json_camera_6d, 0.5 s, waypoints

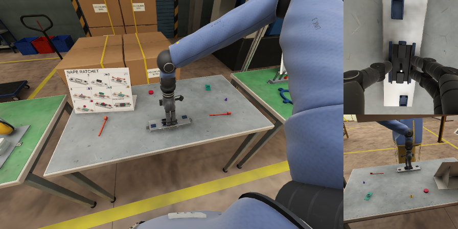R -16 28 772, 1 72 70, 23 68 -70, 35, tips 0 -29 177, 15 29 178, -15 29 178. Base. Camera 620, 0 -70 -72
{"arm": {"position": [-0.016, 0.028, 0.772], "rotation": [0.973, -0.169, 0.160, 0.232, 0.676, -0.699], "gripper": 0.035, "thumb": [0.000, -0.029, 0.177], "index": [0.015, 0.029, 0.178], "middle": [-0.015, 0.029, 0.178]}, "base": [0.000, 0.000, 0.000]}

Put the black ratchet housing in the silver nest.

{"arm": {"position": [-0.017, 0.019, 0.763], "rotation": [0.973, -0.169, 0.160, 0.232, 0.676, -0.700], "gripper": 0.045, "thumb": [0.000, -0.034, 0.177], "index": [0.015, 0.034, 0.178], "middle": [-0.015, 0.034, 0.178]}, "base": [0.000, 0.000, 0.000]}
